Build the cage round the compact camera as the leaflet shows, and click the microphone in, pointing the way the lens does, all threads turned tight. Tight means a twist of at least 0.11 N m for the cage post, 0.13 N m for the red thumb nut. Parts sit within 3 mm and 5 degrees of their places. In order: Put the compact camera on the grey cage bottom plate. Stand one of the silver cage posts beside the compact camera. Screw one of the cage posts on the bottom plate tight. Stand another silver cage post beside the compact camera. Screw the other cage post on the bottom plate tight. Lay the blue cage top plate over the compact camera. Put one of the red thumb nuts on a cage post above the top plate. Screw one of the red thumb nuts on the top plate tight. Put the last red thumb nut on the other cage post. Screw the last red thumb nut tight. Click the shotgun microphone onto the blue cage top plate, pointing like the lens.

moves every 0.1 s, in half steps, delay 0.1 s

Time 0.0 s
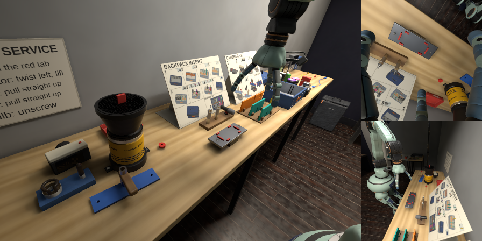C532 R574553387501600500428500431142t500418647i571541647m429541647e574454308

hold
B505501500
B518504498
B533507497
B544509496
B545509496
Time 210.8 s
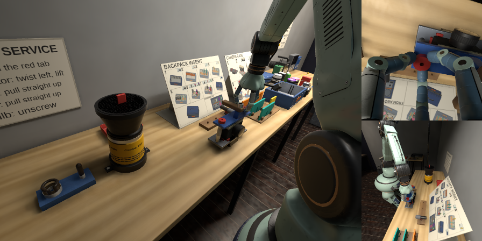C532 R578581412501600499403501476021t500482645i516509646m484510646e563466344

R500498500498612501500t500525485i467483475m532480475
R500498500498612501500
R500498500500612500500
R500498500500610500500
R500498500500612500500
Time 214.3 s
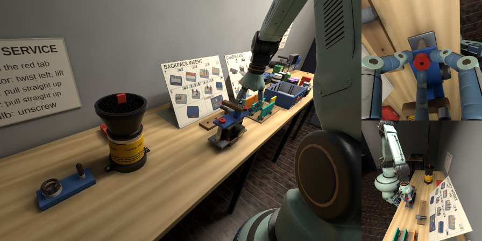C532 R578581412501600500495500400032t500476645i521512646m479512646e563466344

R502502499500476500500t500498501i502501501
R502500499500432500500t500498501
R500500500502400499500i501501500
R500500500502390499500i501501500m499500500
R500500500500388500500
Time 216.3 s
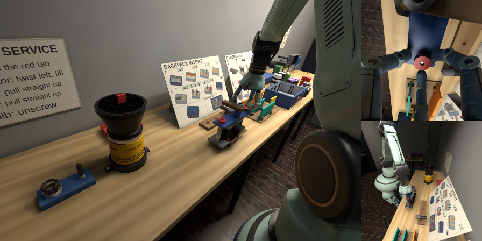C532 R578581412499600499446500584037t500474646i523513646m477513646e563466344

R500500500502416499500
R500500500500458500500
hold
hold
R500500500500500500500t500504500i496498500m504498500
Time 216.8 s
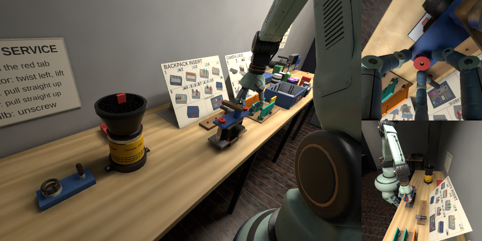C532 R578581412500600499418500557037t500474646i523513646m477513646e563466344

hold
Rt500504500i496498500
Rt500504500i496498500m504498500
Rt500504500i496498500m504498500
Rt500504500i496498500
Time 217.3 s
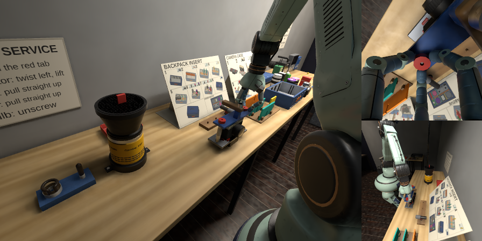C532 R578581412500600499418500557025t500480647i518511647m482510647e563466344

Rt500501500i499499500m501500500
Rt500510495i486492492m514492493
Rt500520489i474485482m526485483
Rt500527483i467481474m533481474
R500498500500508500500t500526484m532482475
R500498500500544500500t500525485i469481476
R500498500500584500500m531482476
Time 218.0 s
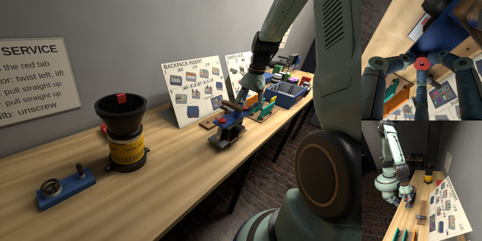C532 R578581412500600499427500568020t500483645i516509645m484510645e563466344

R500498500500602500500
R500498500498606501500
R500498500498608501500
R500498500500608500500
R500498500500606500500i467483476
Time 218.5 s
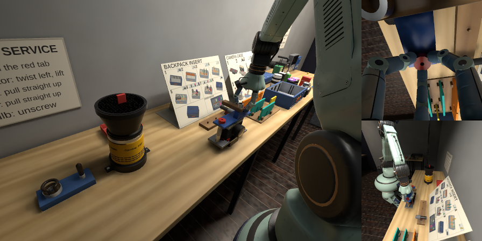C532 R578581412499600500516500599020t500482645i517508646m485510645e563466344

R500498500500606500500
R500498500498608501500
R500498500498606501500
R500498500500608500500i467483476m529480477
R500498500500608500500
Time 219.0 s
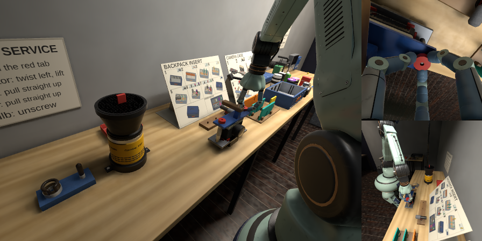C532 R578581412499600500592500540020t500482645i517509646m485510645e563466344

R500498500500606500500
R503498500500608500500
R502498499500606500500
R500498500498602501500
R501498502498580501500i466486476
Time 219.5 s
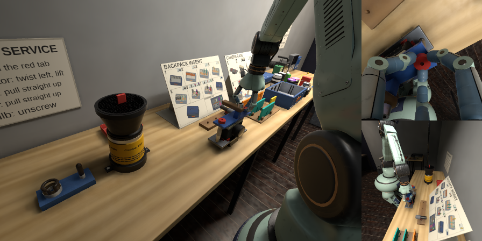C532 R578581412500600501584500446020t500482645i518507646m486511645e563466344

R503498500500556500500
R503498500500540500500i464489476m526476477
R503498500500534500500
R503498500500530500500i463490475m524474477
R503498500500526500500
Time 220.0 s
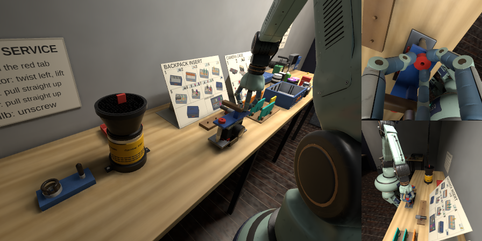C532 R578581412500600501557501418021t500482645i518506645m487512645e563466344

R503498500500524500500
R503498500500520500500t501525485i463491475m524473477
R502498499500512500500
Rt501525485i465494478m525470476
hold
